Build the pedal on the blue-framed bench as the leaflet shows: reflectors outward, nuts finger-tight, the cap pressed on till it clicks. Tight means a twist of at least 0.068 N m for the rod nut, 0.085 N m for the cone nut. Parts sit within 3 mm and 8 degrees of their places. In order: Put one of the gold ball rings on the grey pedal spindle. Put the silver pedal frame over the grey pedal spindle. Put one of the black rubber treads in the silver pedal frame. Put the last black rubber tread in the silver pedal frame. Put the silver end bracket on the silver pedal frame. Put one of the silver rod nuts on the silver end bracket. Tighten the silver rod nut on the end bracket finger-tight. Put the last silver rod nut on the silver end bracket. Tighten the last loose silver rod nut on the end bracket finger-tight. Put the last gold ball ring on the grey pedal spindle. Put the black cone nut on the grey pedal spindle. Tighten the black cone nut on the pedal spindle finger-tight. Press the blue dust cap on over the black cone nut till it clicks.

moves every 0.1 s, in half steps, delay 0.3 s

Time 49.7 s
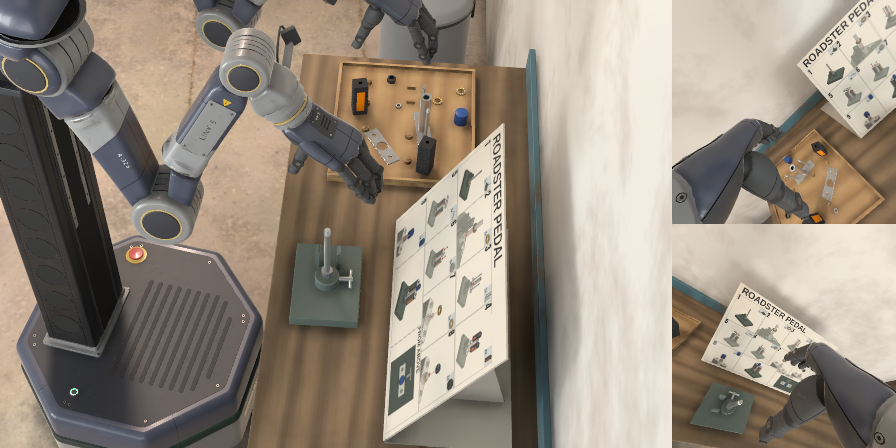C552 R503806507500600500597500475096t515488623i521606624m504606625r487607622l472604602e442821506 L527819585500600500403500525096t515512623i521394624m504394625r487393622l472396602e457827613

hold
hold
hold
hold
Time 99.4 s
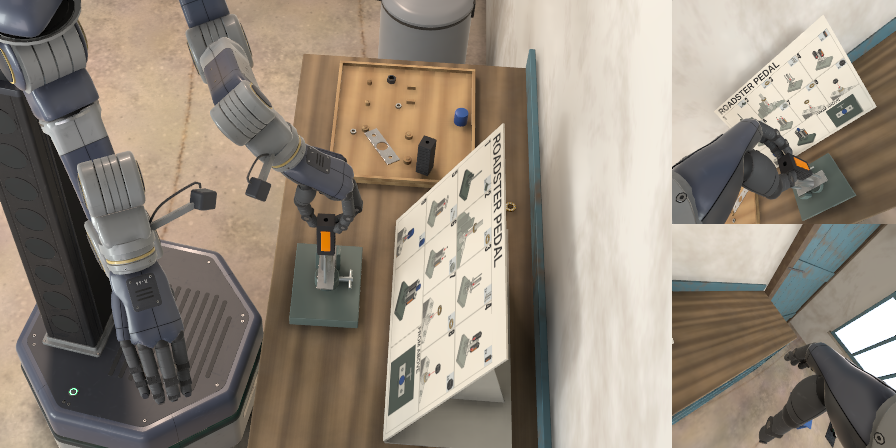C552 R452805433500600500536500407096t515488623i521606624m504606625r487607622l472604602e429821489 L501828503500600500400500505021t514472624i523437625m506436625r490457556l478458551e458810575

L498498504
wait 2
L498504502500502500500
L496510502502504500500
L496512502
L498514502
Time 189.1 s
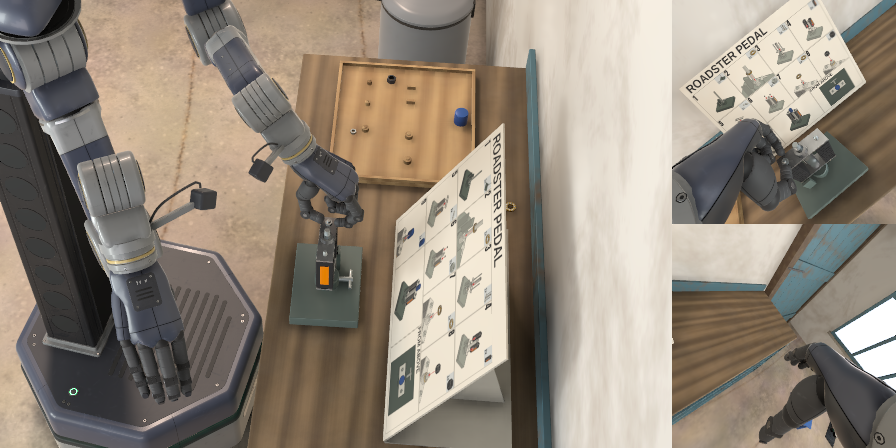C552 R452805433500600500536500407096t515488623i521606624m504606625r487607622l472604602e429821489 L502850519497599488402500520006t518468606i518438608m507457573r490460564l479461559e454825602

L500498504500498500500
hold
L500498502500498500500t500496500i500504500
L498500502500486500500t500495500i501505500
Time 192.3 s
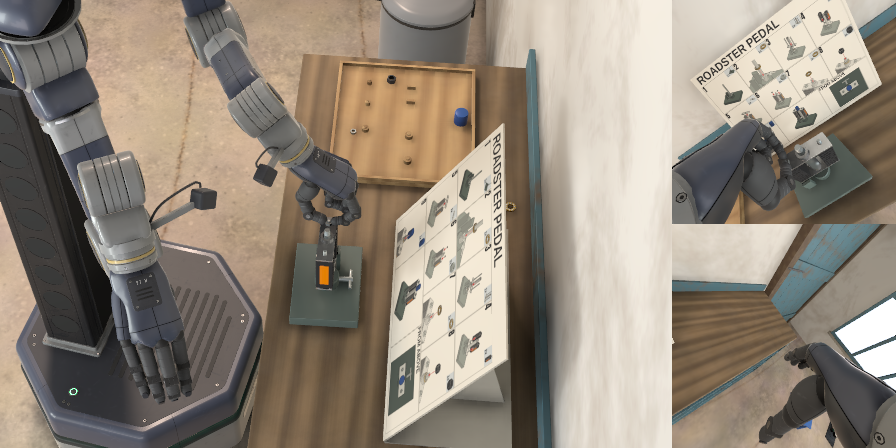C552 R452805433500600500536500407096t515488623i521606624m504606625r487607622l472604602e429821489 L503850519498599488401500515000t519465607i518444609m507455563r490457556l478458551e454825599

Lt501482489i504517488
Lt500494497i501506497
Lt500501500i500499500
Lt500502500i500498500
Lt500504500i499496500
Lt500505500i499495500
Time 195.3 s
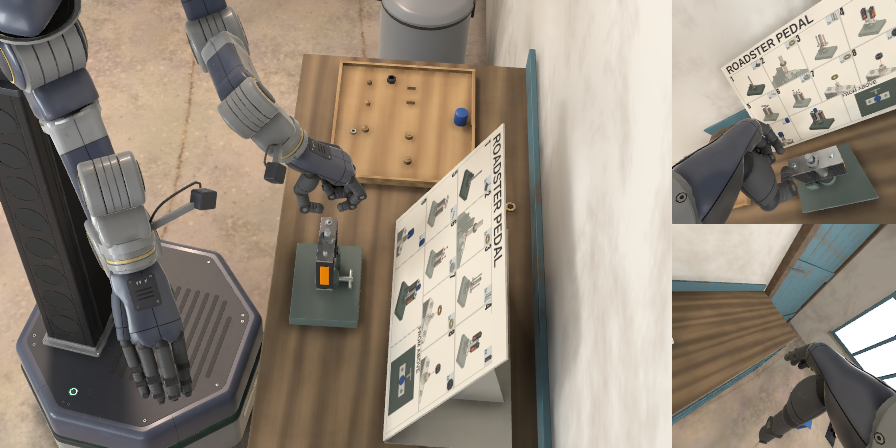C552 R452805433500600500536500407096t515488623i521606624m504606625r487607622l472604602e429821489 L503843522501599488400500493010t518471606i518436608m506456574r490460566l479461560e454823596

L507520554500536500500
L505520552500536500500
L505520552500536500500
L507520552500536500500
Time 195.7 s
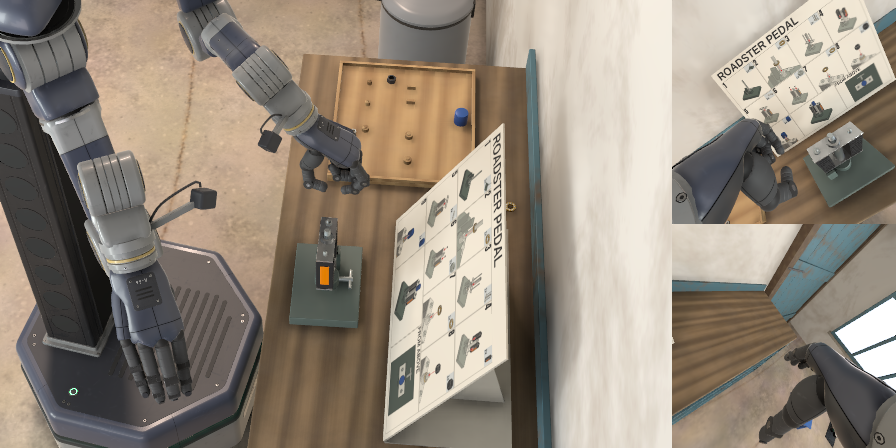C552 R452805433500600500536500407096t515488623i521606624m504606625r487607622l472604602e429821489 L505846534498599489402500520010t518471606i518436608m506456574r490460566l479461560e448828609

L507520552500534500500
L507522552500534500500
L507522554500536500500
L505520554502536500500
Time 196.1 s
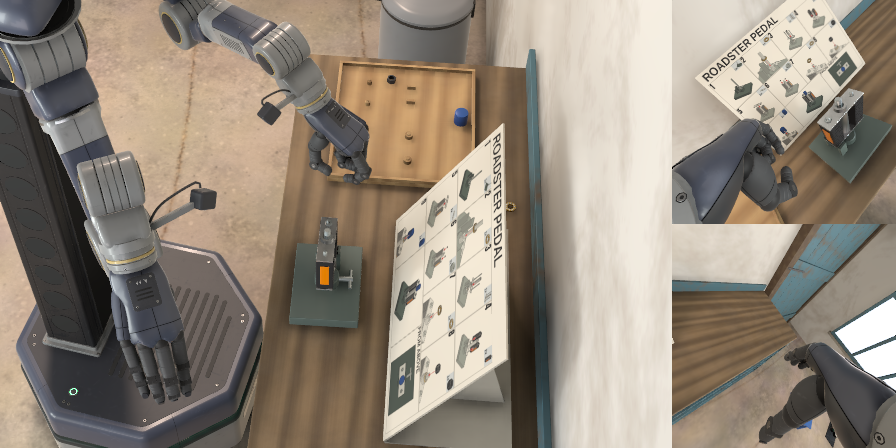C552 R452805433500600500536500407096t515488623i521606624m504606625r487607622l472604602e429821489 L506850543495599489410500543010t518471606i518436608m506456574r490460566l479461560e442830617

L505520552502536500500
L507522552500536500500
L507522552500536500500
L507520552500536500500
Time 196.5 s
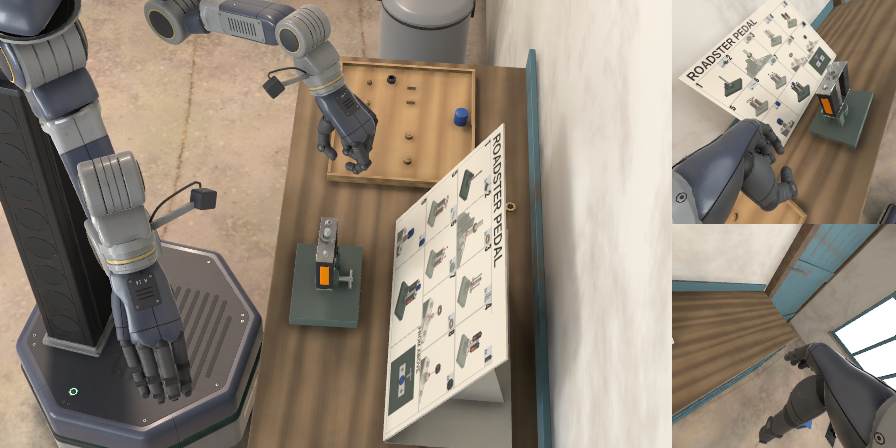C552 R452805433500600500536500407096t515488623i521606624m504606625r487607622l472604602e429821489 L508855556492599492427500568010t518471606i518436608m506456574r490460566l479461560e435831621

L505520552500536500500
L505520552500536498500
L507520552500536500500
L507522552502536500500
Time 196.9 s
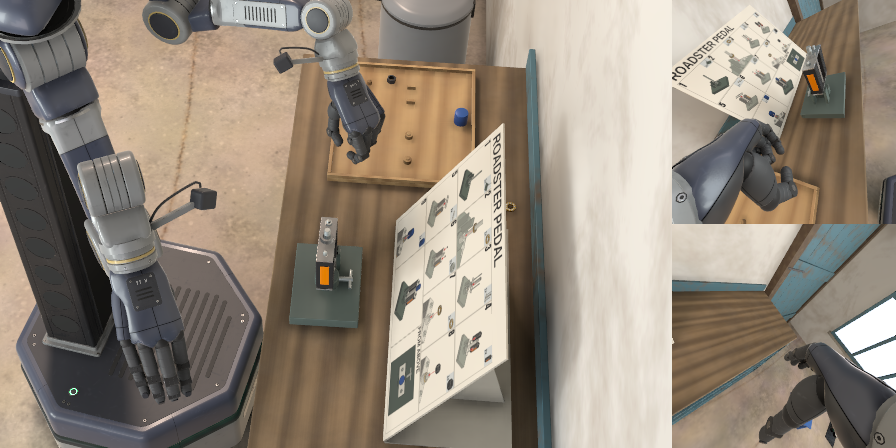C552 R452805433500600500536500407096t515488623i521606624m504606625r487607622l472604602e429821489 L509860566490599494445500584010t518471606i518436608m506456574r490460566l479461560e434831621

L507520552502536500500
L505520552500536500500
L505520552500536500500
L507522552500534500500
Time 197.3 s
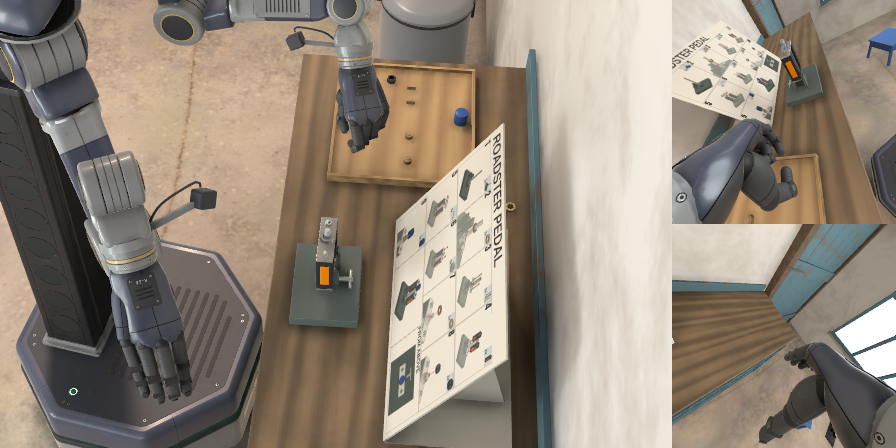C552 R452805433500600500536500407096t515488623i521606624m504606625r487607622l472604602e429821489 L511865577490599497470500595010t518471606i518436608m506456574r490460566l479461560e438831620

L507524552500534500500
L505528548500534500500
L502536536502526500500
L501540524502516500500
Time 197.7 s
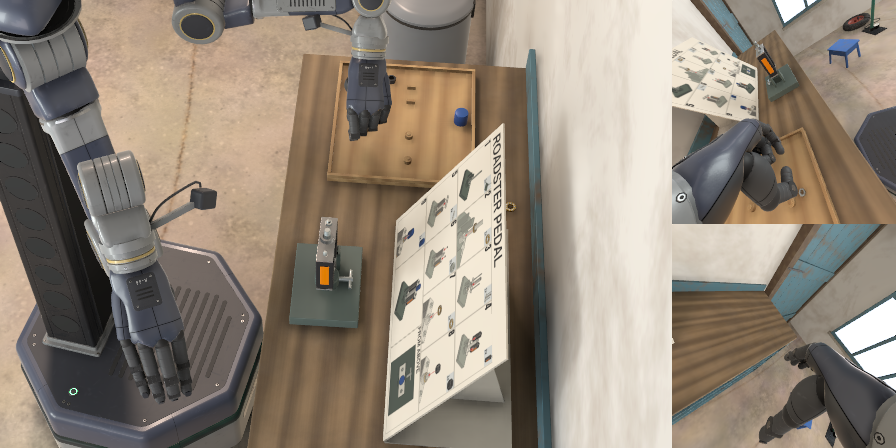C552 R452805433500600500536500407096t515488623i521606624m504606625r487607622l472604602e429821489 L512870589489599499497500600010t518471606i518436608m506456574r490460566l479461560e445830620

L501524512
L498506504500502498500
L498500500
hold
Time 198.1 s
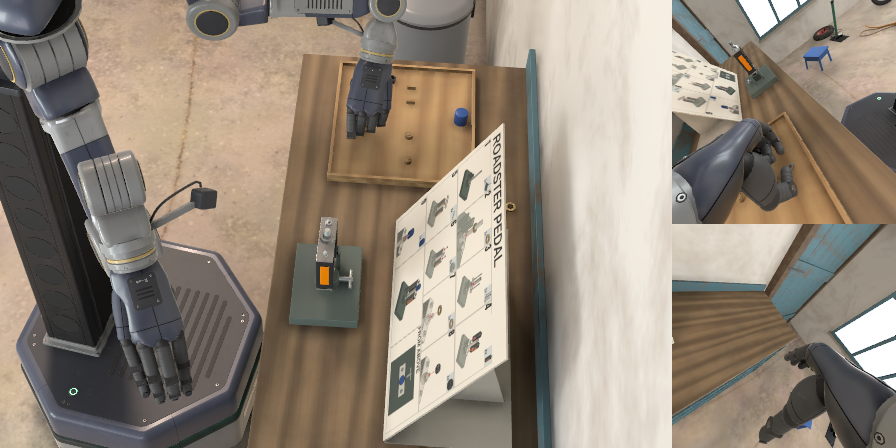C552 R452805433500600500536500407096t515488623i521606624m504606625r487607622l472604602e429821489 L513878596489599502514500599010t518471606i518436608m506456574r490460566l479461560e451829622

L498500500
L498506500500506500500
L498512500500512500500
L498518500500510500500
L498520500500506500500
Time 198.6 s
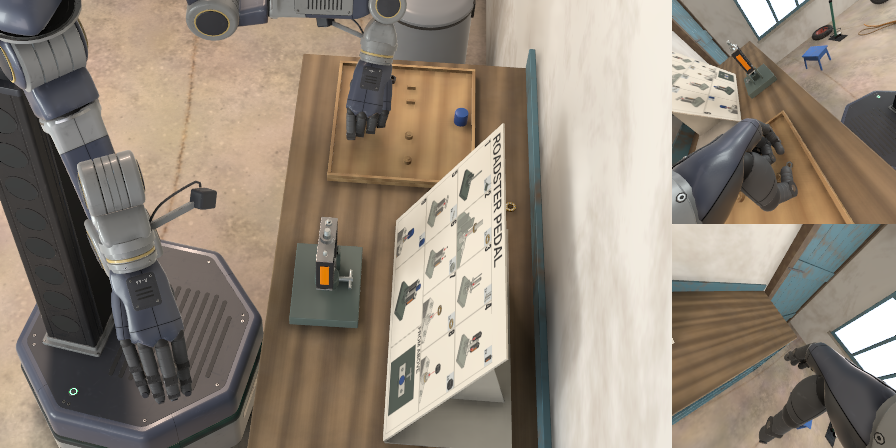C552 R452805433500600500536500407096t515488623i521606624m504606625r487607622l472604602e429821489 L513878595490599502514500599010t518471606i518436608m506456574r490460566l479461560e451829622

L500512500
hold
hold
hold
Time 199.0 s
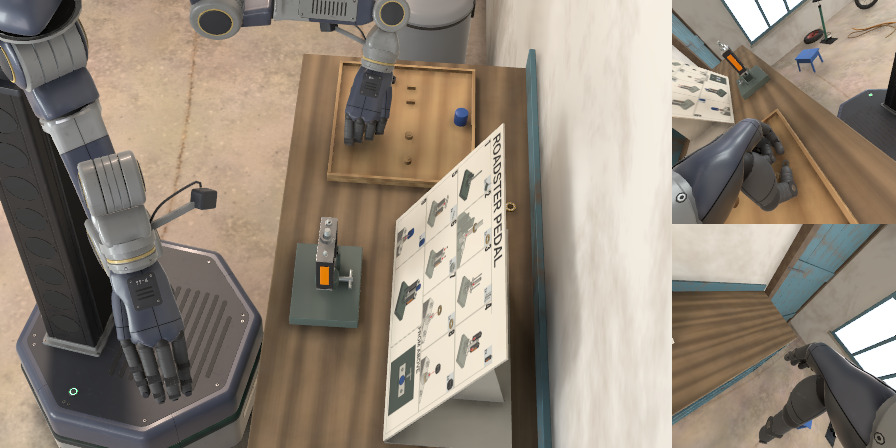C552 R452805433500600500536500407096t515488623i521606624m504606625r487607622l472604602e429821489 L513882595490599502522500598010t518471606i518436608m506456574r490460566l479461560e453828622

Lt500495500i500505500
hold
Li500505500
Li501505500
Lt500499500i501505500
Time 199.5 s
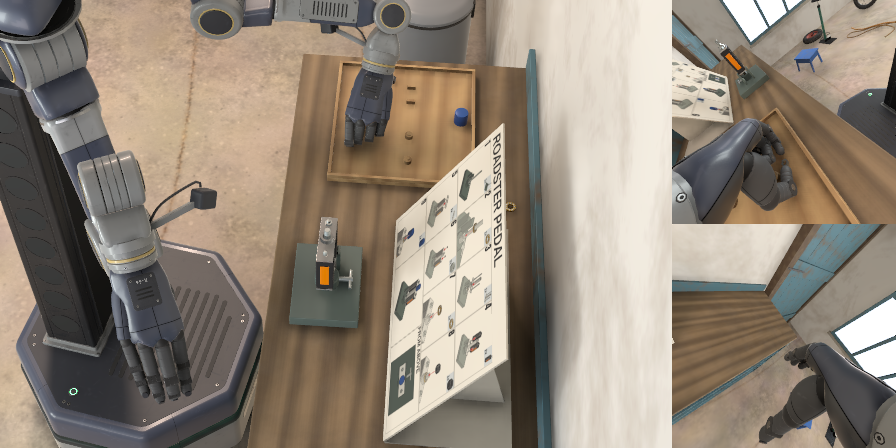C552 R452805433500600500536500407096t515488623i521606624m504606625r487607622l472604602e429821489 L513882595490599502522500598005t518468606i518439608m506456574r490460566l479461560e453828622

Lt500498500i501505500
Lt500497501i500505500
Lt500500499i500502499
L498500502t500498498i500504497m500500498r500500498l500500498
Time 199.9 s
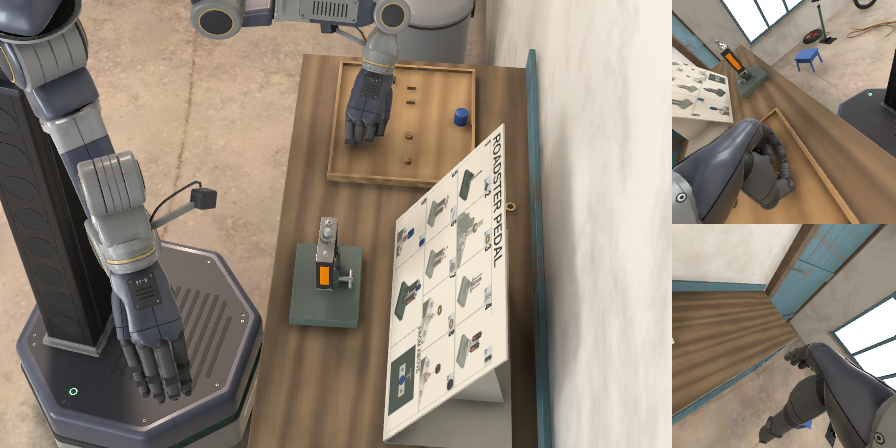C552 R452805433500600500536500407096t515488623i521606624m504606625r487607622l472604602e429821489 L513882595490599502522500598001t518466606i519444608m506456574r490460566l479461560e453828622

Lm500500497r500500497
Lt501495498i501505497m500500497l501500497
Lm500500497r500500497l501499498
Lt500494498i501506497m500500497r500500497l501499498
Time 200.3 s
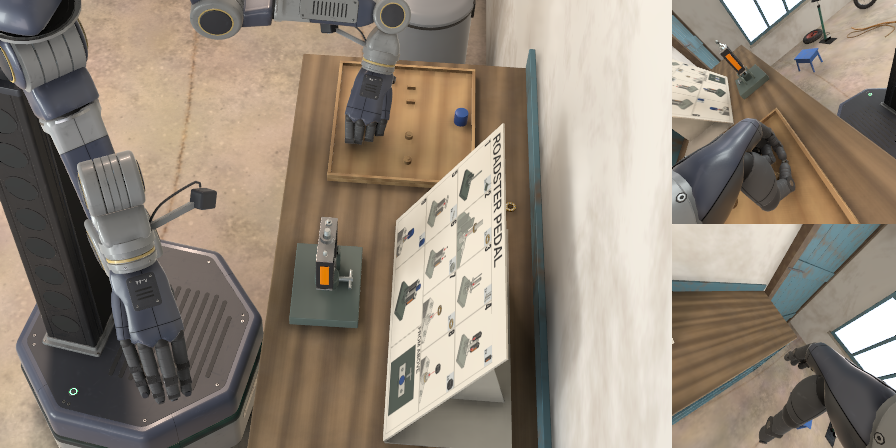C552 R452805433500600500536500407096t515488623i521606624m504606625r487607622l472604602e429821489 L513882595490599502522500598000t517466606i519445608m506456572r490460564l478461558e453828622

Li501507497m500500497l500499498
Lt501493497m500500497r500499498l500500498
Lt501492497i502508496m500500497r500499498l500499498
L498488502
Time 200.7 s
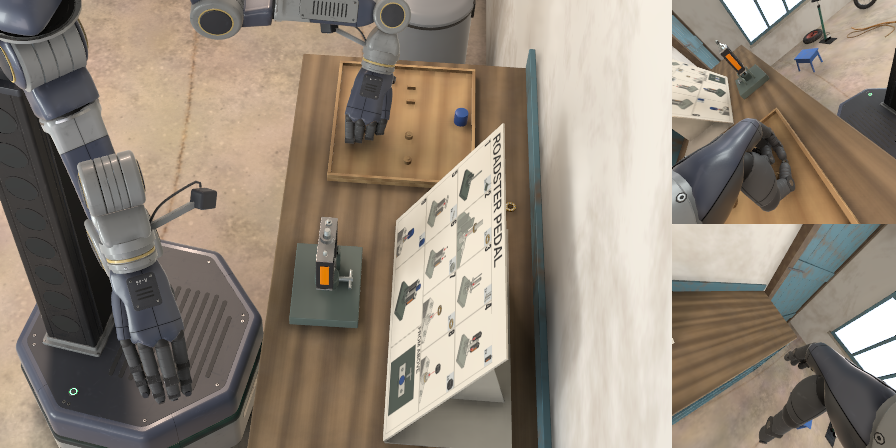C552 R452805433500600500536500407096t515488623i521606624m504606625r487607622l472604602e429821489 L513882595490599502522500598000t517465606i519445608m506456569r490460561l479460555e453828622

L498464502t501491496i502509495m500499498r500499498l500499498
L500460500t501490495i501510494m500499498r500499498
L500480500
Lt501489495m500500498r500499498l500499499
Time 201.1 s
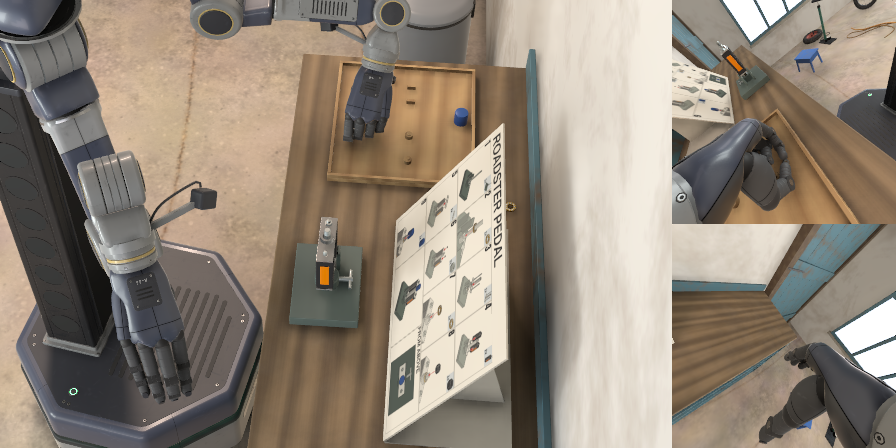C552 R452805433500600500536500407096t515488623i521606624m504606625r487607622l472604602e429821489 L513880595490599503521500598000t518465607i520445609m506456566r490459559l479459553e452828622

hold
L498498502
hold
hold
L494496492500490502500
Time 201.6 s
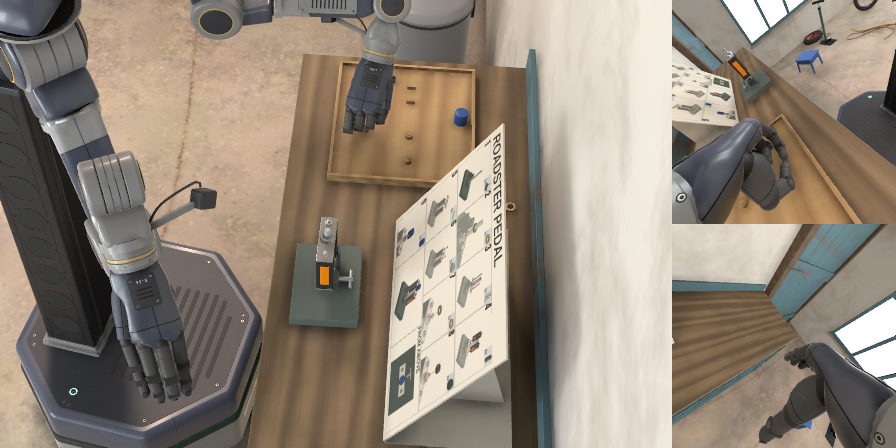C552 R452805433500600500536500407096t515488623i521606624m504606625r487607622l472604602e429821489 L513876595490599502522500598000t518465607i520445609m506455563r490457557l478458552e453828622

L489492481500478502500
L487488475498470502500
L484486473498466502500
L484486473498464502500
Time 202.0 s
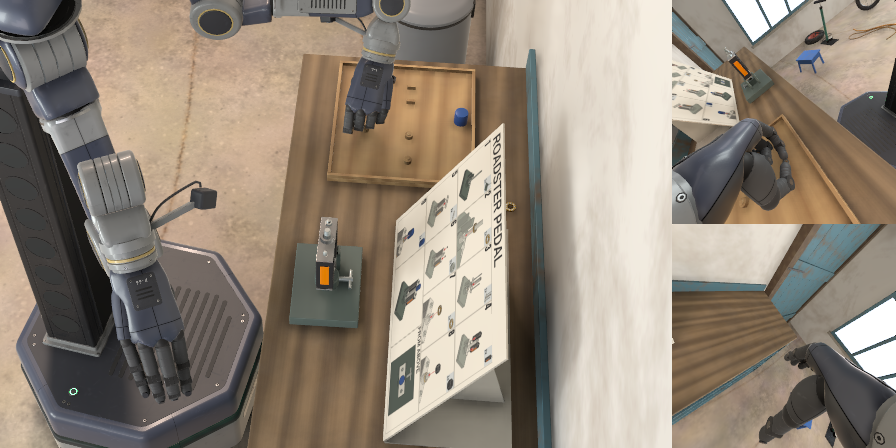C552 R452805433500600500536500407096t515488623i521606624m504606625r487607622l472604602e429821489 L513875595489599502518500598000t518465607i520445609m506455563r490457557l478458551e452828621

L484486471498464502500
L484486471500464502500
L484486471500464502500
L484486471498464502500
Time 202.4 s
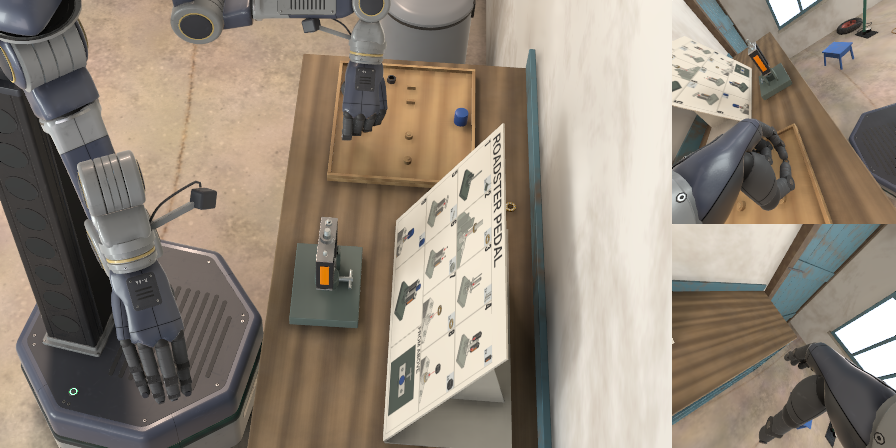C552 R452805433500600500536500407096t515488623i521606624m504606625r487607622l472604602e429821489 L510873588487599498493501600000t518465607i520445609m506455563r490457557l478458551e443830621

L482488471498464502500
L482488471498464502500
L482486469498464502500
L482484469498464502500
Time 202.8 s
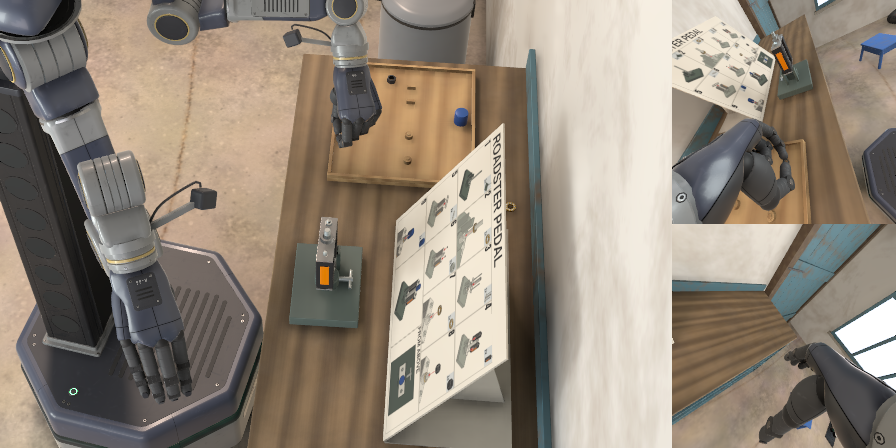C552 R452805433500600500536500407096t515488623i521606624m504606625r487607622l472604602e429821489 L507870581486599494466501594000t518465607i520445609m506455563r490457556l478458551e433831621

L482484469498466502500
L482484467498466502500
L482484465498464502500
L480484463498464500500t502489494l500500499
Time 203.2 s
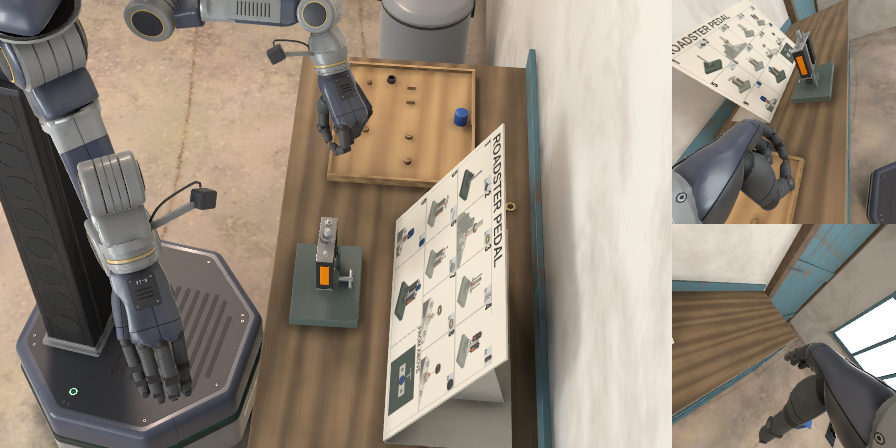C552 R452805433500600500536500407096t515488623i521606624m504606625r487607622l472604602e429821489 L503867574487599490441500581000t518465607i520445609m506455563r490457556l478458551e424830623

L478482463498464500500
L480482463498464502500
L482480459496464502500
L482480457496464500500
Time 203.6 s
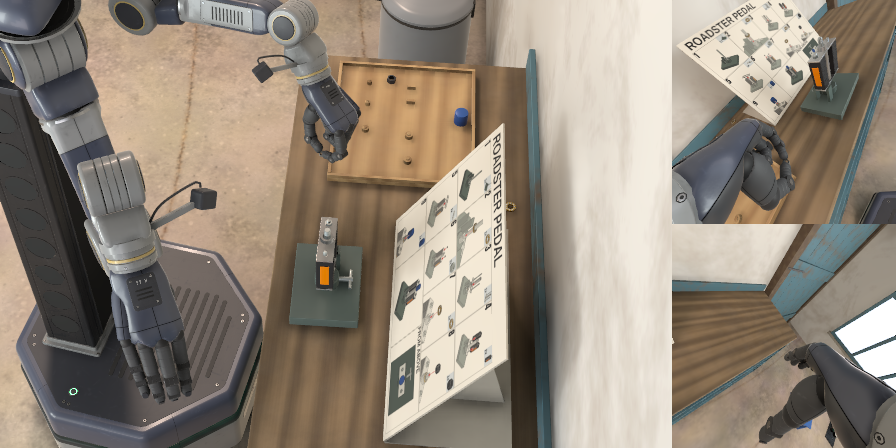C552 R452805433500600500536500407096t515488623i521606624m504606625r487607622l472604602e429821489 L499863565489598485422500562000t518465607i520445609m506455563r490457556l478458551e419830626

L484478455498464500500
L489478451498464500500
L493478448496464502500
L497474444496464502500
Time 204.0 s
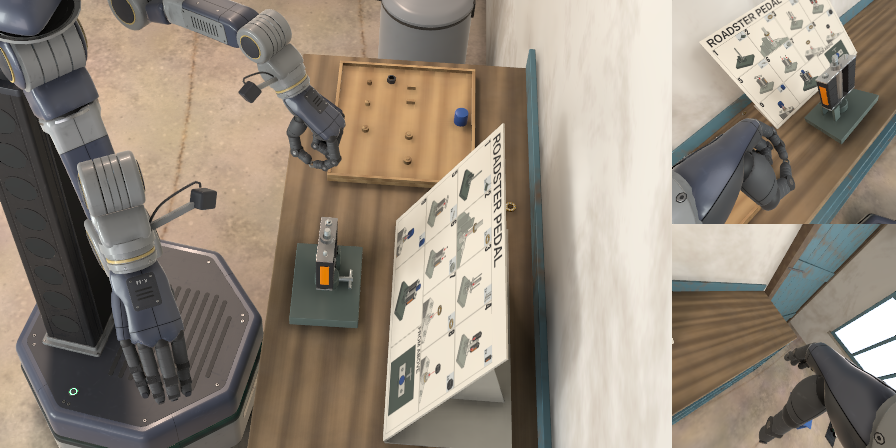C552 R452805433500600500536500407096t515488623i521606624m504606625r487607622l472604602e429821489 L495859556492598481408500538000t518465607i520445609m506455563r490457556l478458551e419829628

L503472440496464500500
L508470431496464500500
L512466423498464500500e610478420
L513462415498466500500
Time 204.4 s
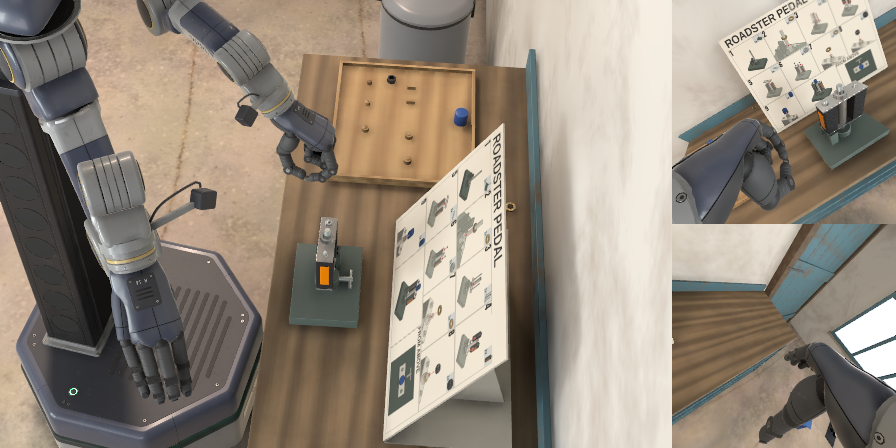C552 R452805433500600500536500407096t515488623i521606624m504606625r487607622l472604602e429821489 L494853542498597477400500508000t518465607i520445609m506455563r490457556l478458551e438831621

L515462411496468500500
L515462409496474500500
L513464413498480500500
L510482431498484500500
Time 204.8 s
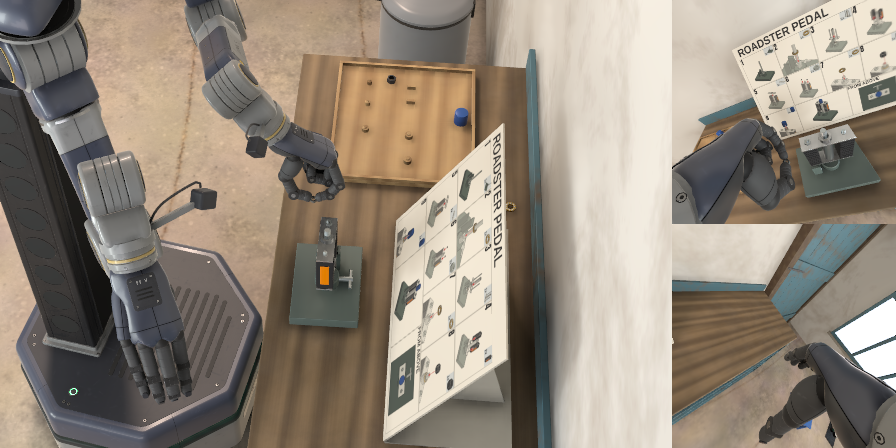C552 R452805433500600500536500407096t515488623i521606624m504606625r487607622l472604602e429821489 L497846524505597476402501481000t518465607i520445609m506455563r490457556l478458551e458823601

L507502454498490500500
L505522476498496500500
L502534494
L498526504
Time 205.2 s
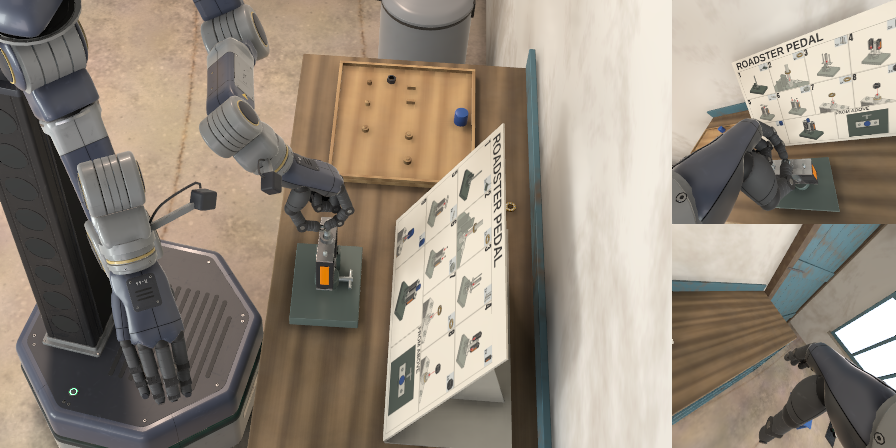C552 R452805433500600500536500407096t515488623i521606624m504606625r487607622l472604602e429821489 L500841506509597476406500466000t518465607i520445609m506455563r490457556l478458551e463813584

hold
hold
hold
L500500502498500496500
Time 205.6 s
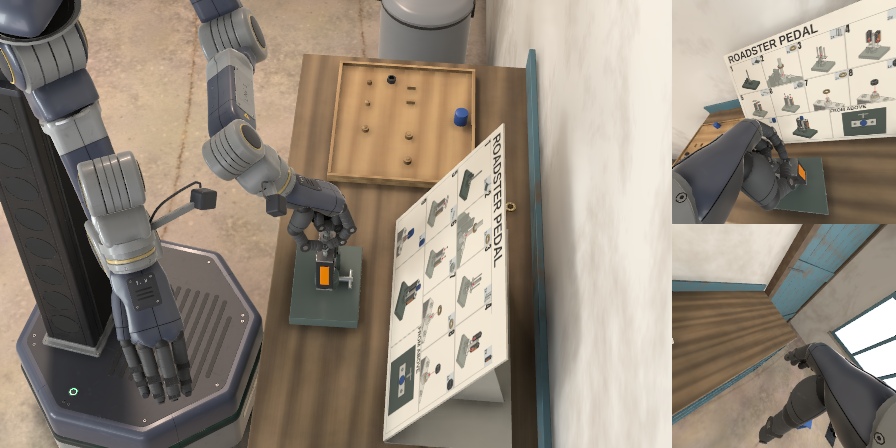C552 R452805433500600500536500407096t515488623i521606624m504606625r487607622l472604602e429821489 L501846504509597476406500465000t518465607i520445609m506455563r490457556l478458551e462814584

L500500502498498492500
L498502502498498494500
L498506502
L498508502498500498500
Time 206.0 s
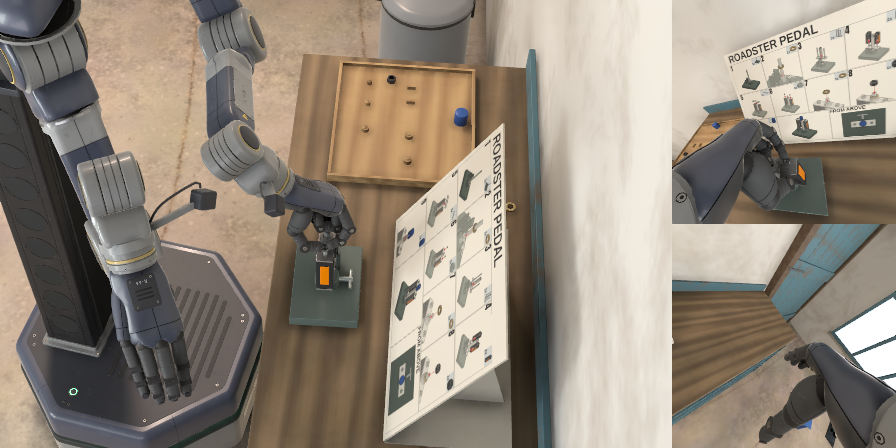C552 R452805433500600500536500407096t515488623i521606624m504606625r487607622l472604602e429821489 L501846504512596475406502465000t518465607i520445609m506455563r490457556l478458551e462814584

L498508502t503489494
hold
hold
hold
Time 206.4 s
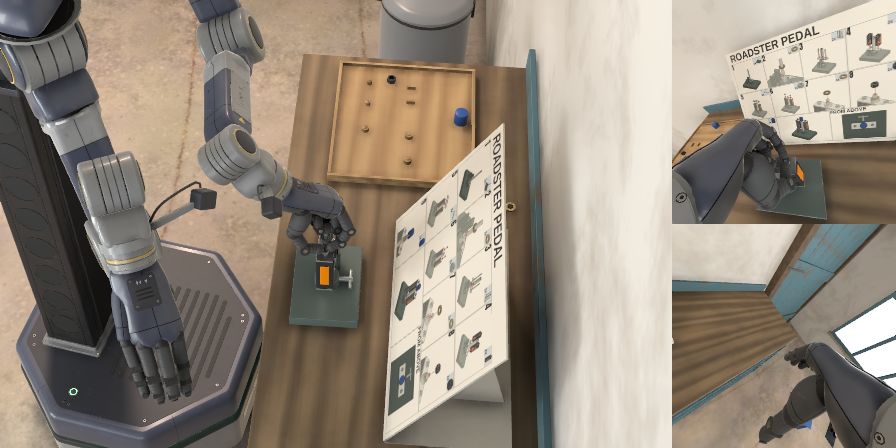C552 R452805433500600500536500407096t515488623i521606624m504606625r487607622l472604602e429821489 L501848504513596474407503465000t518465607i520445609m506455563r490457556l478458551e461815585

hold
L500498502500522500500
L500498502500544500500
L500498502500550500500
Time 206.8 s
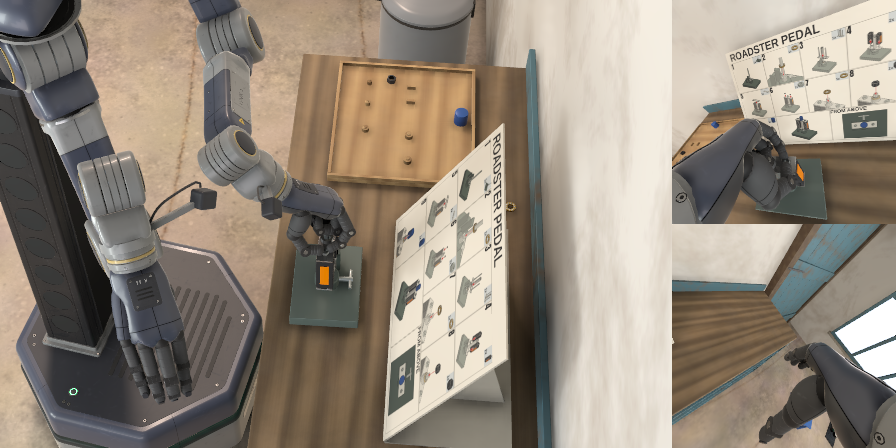C552 R452805433500600500536500407096t515488623i521606624m504606625r487607622l472604602e429821489 L501848504513596474407503465000t519465607i520445609m506455563r490457556l478458551e461815585

L502498502500550500500e511516545
L502498502500550500500
L500498502500546500500
L500498502500528498500
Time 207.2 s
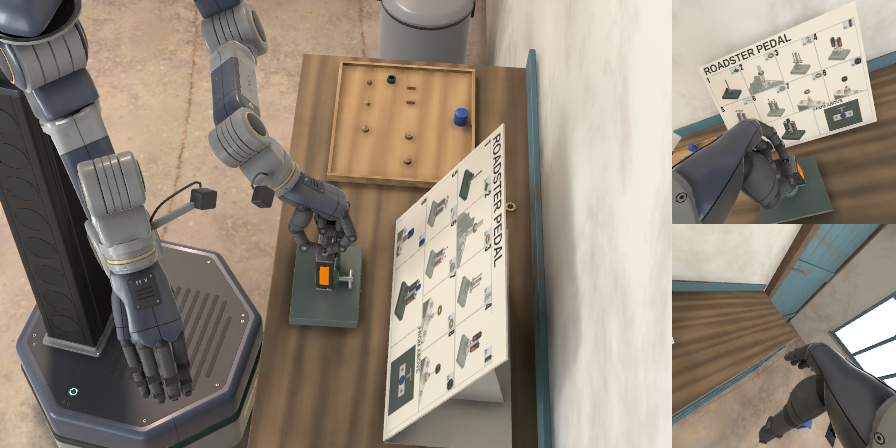C552 R452805433500600500536500407096t515488623i521606624m504606625r487607622l472604602e429821489 L501848504504596471400503495000t519465607i520445609m506455563r490457556l478458551e462819592

hold
L498500502
hold
hold
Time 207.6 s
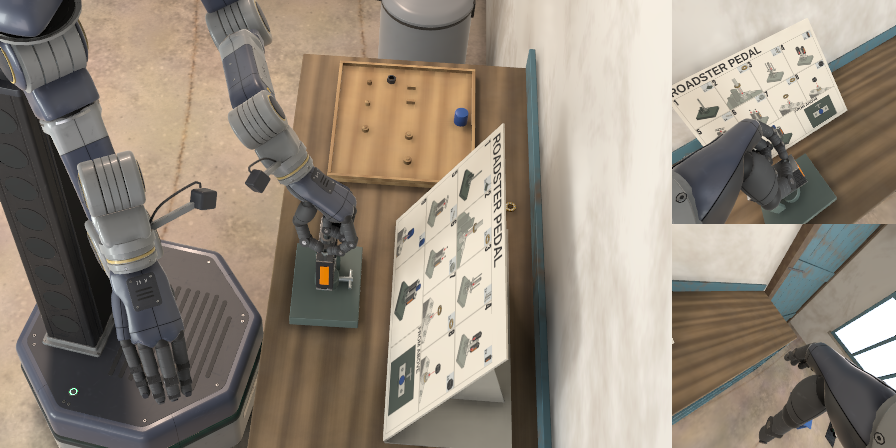C552 R452805433500600500536500407096t515488623i521606624m504606625r487607622l472604602e429821489 L502848503497596471403504522000t519465607i520445609m506455563r490457556l478458551e463821600

hold
Lt501494497i500506497
Lt499500500i500501500
Lt500502500i500498500
Lt500503500i500497500
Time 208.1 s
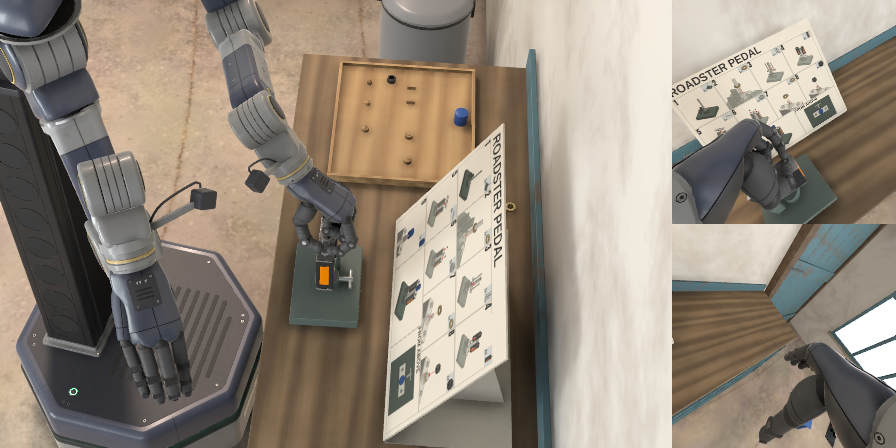C552 R452805433500600500536500407096t515488623i521606624m504606625r487607622l472604602e429821489 L502848503497596471402504522000t519465607i520445609m506455563r490457556l478458551e463821600

Lt500505500i500494500m500500501
Lt499502500i499494499m500501505r500502504l500501501
Lm500500506r500501504l501502505
Li498498499m500500506r500502507l501503505
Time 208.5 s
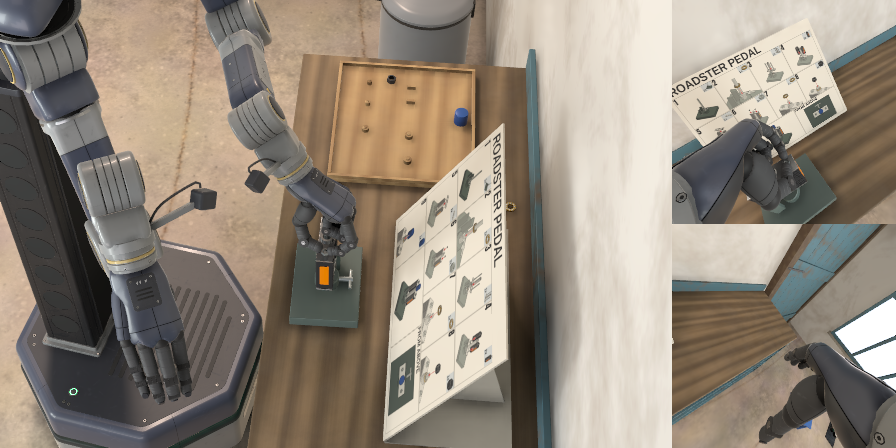C552 R452805433500600500536500407096t515488623i521606624m504606625r487607622l472604602e429821489 L501848503497596471402504522003t519467607i520443609m506455563r490457556l478458551e463821600

Lm500500506l501502505
Lm500501505r500501505l500500503
L498502500516492501500r500500502l500500503
L498508498544474500500r500500502
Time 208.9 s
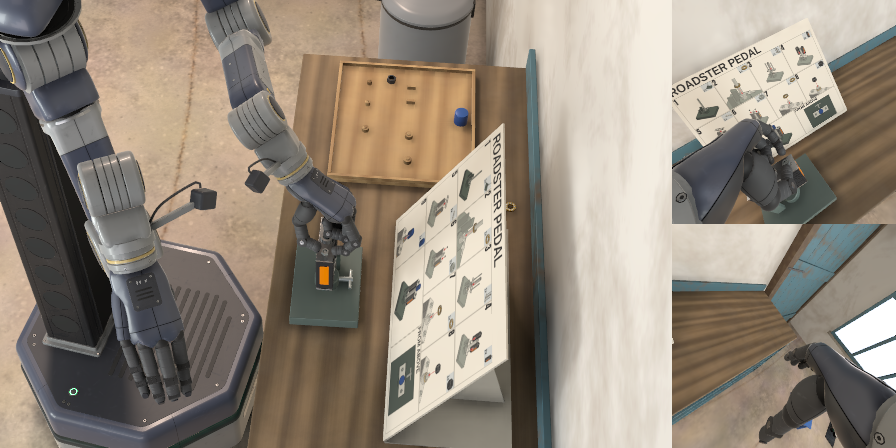C552 R452805433500600500536500407096t515488623i521606624m504606625r487607622l472604602e429821489 L502848503497596471402504522006t518468607i518438608m506456570r490459562l479461555e463821600

L498504496552470497500i500501500
L496498498530482498500l500500501
hold
hold
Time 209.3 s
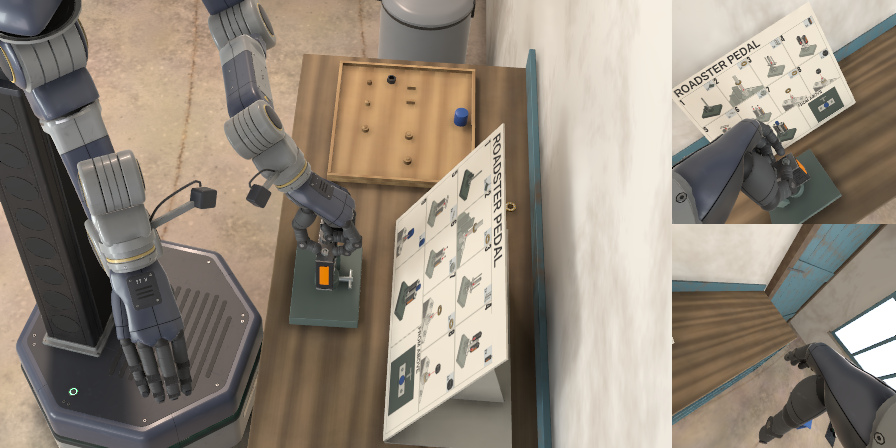C552 R452805433500600500536500407096t515488623i521606624m504606625r487607622l472604602e429821489 L502850504500600491401501510006t518468607i518437608m506457573r490460566l478461559e467813586

L500498506500500500500
hold
hold
hold
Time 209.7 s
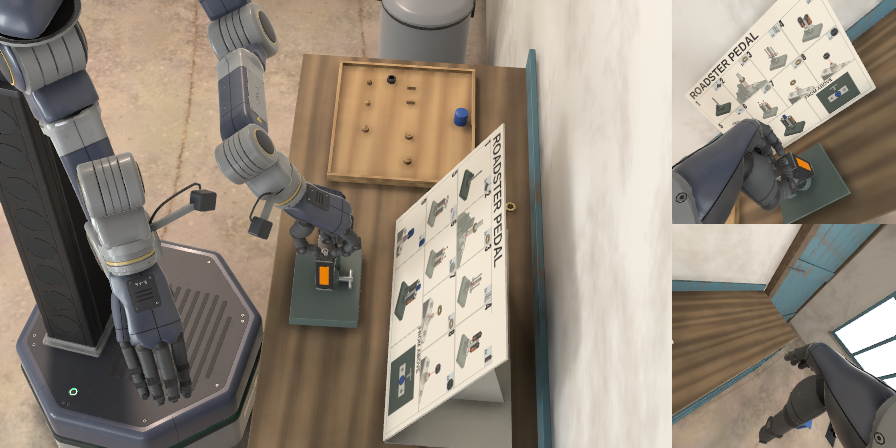C552 R452805433500600500536500407096t515488623i521606624m504606625r487607622l472604602e429821489 L501850504500600500400500505006t518468607i518438608m506457574r490460566l478461559e467811584

L489498511
L481498521
L483498513
L490498499m500499501
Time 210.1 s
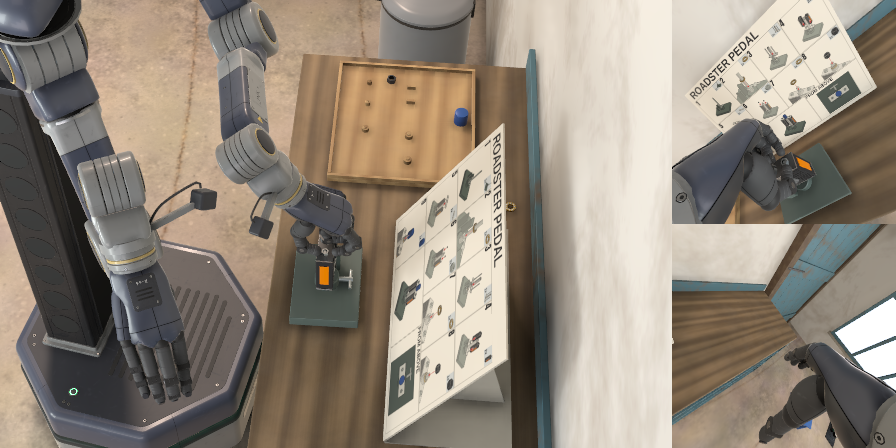C552 R452805433500600500536500407096t515488623i521606624m504606625r487607622l472604602e429821489 L501850504500600500400500505006t518468607i518438608m506457574r490460566l478461559e467811583

L494502492
L495500488
L493498484i500502499
L491498484i501503498
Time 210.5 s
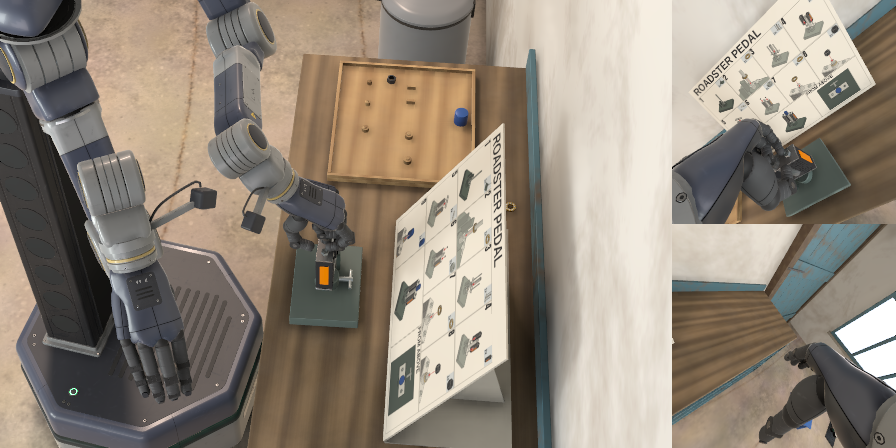C552 R452805433500600500536500407096t515488623i521606624m504606625r487607622l472604602e429821489 L499850506500600500400500505007t518468607i518437609m506457574r490460566l478461559e466813584

L489498487i501505498
L489498489i501506497
L498498494
L510498497i500502499
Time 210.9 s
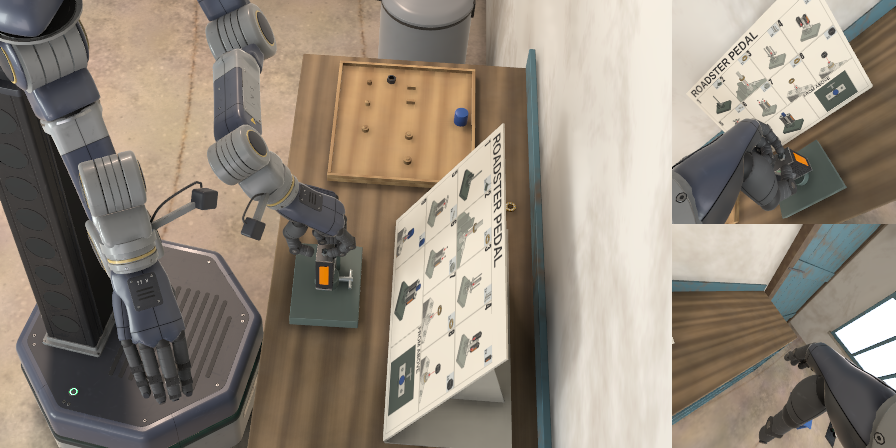C552 R453805433500600500536500407096t515488623i521606624m504606625r487607622l472604602e429821489 L499850503500600500400500505008t518468607i517435609m506456574r490460566l478461559e466811582

L524500501i500499501
L532500504
L525498509i500498501
L511498511
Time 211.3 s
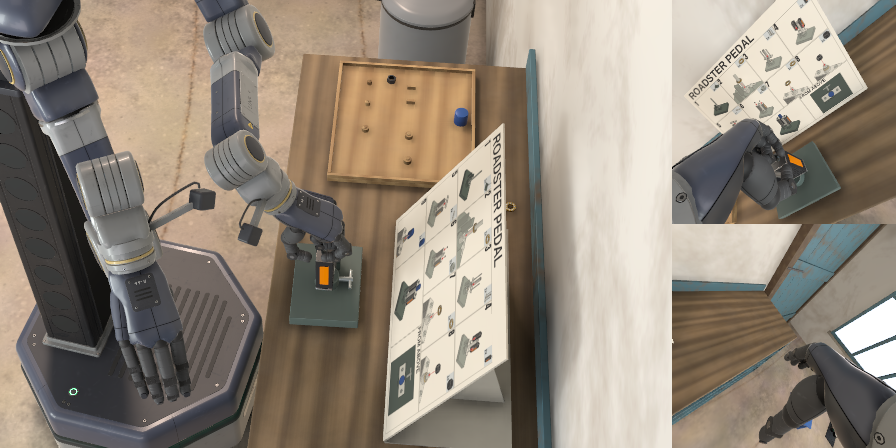C552 R452805433500600500536500407096t515488623i521606624m504606625r487607622l472604602e429821489 L499850501500600500400500505005t518468607i518440606m506456574r490460566l478461559e466810581

L503498514t499500499
L499498516
L501500518t498499499
L505502520
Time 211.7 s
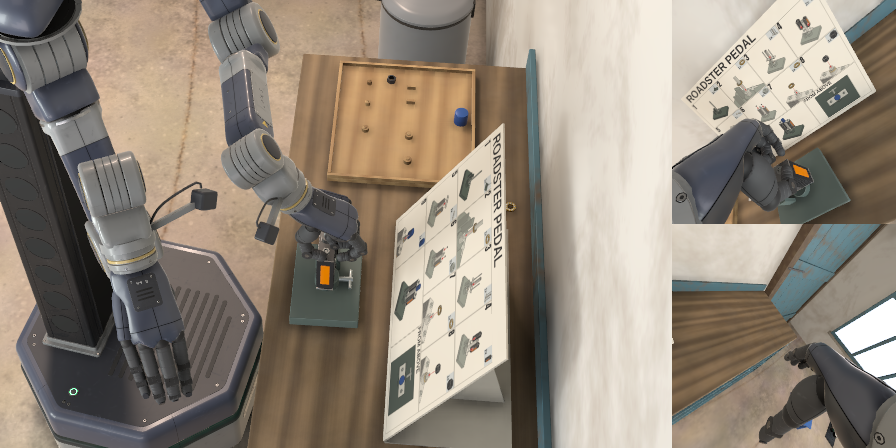C552 R452805433500600500536500407096t515488623i521606624m504606625r487607622l472604602e429821489 L504850502500600500400500505006t519469607i518438608m506456574r490460566l478461559e467810582

L509502520t497498499
L509502518
L505502514t497497499
L492500508
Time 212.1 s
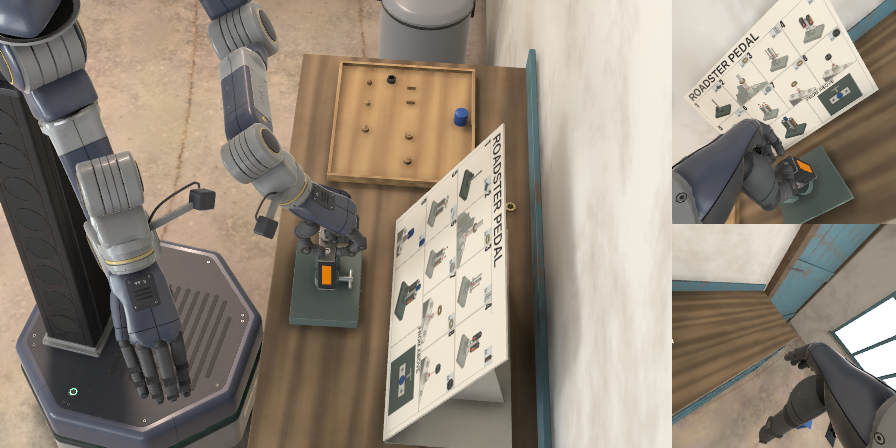C552 R452805433500600500536500407096t515488623i521606624m504606625r487607622l472604602e429821489 L503850504500600499400500506007t519469607i518438608m506456574r490460566l478461559e467811584

L474498503t501499500
L462496500t501501500e496500498
L468498496
L482502495t501501500m500501500
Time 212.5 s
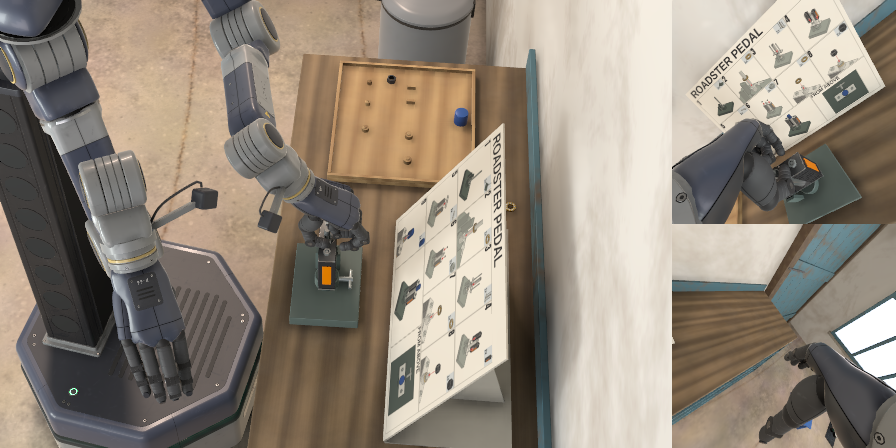C552 R453805433500600500536500407096t515488623i521606624m504606625r487607622l472604602e429821489 L503850507500600500400500505005t516467606i518438608m506456574r490460566l478461559e466813586

L492500492m500501500
L495500490i500502500
L495500486i500503499
L491500484i500504499
